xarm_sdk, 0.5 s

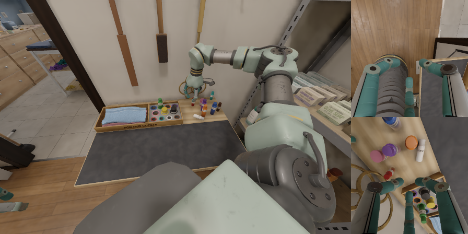R 494 -462 126, 4 -2 -100, -3 100 -2, 30, tips 0 -23 146, 20 11 147, -20 11 146. L 389 301 145, 18 1 -98, 98 1 18, 48, tips 0 32 147, 27 -16 147, -28 -16 147. Base. Head -36 46. Camera 90 -47 545, 56 -41 -72, -58 -81 0
right.set_servo_cartesian([493.8, -461.5, 125.6, -178.7, 2.3, -178.0])
right.set_gripper_position(180)
right.move_thumb(0.0, -23.3, 146.3)
right.move_index(19.7, 11.2, 146.6)
right.move_middle(-20.3, 11.0, 146.5)
left.set_servo_cartesian([389.4, 300.5, 144.9, 169.7, -0.2, 90.6])
left.set_gripper_position(286)
left.move_thumb(0.0, 31.7, 146.6)
left.move_index(27.4, -15.7, 146.9)
left.move_middle(-28.0, -16.4, 147.1)
base.move(0.0, 0.0, 0.0)
head.move(-35.6, 45.8)

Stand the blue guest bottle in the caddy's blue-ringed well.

right.set_servo_cartesian([441.4, -523.8, 125.8, -179.1, 1.0, -178.0])
right.set_gripper_position(181)
right.move_thumb(0.0, -22.5, 146.8)
right.move_index(19.3, 10.5, 146.5)
right.move_middle(-20.9, 10.7, 146.5)
left.set_servo_cartesian([389.5, 300.3, 145.0, 169.7, -0.2, 90.6])
left.set_gripper_position(287)
left.move_thumb(0.0, 31.9, 146.6)
left.move_index(27.4, -15.5, 147.0)
left.move_middle(-27.2, -15.8, 147.0)
base.move(-0.1, -0.1, 0.0)
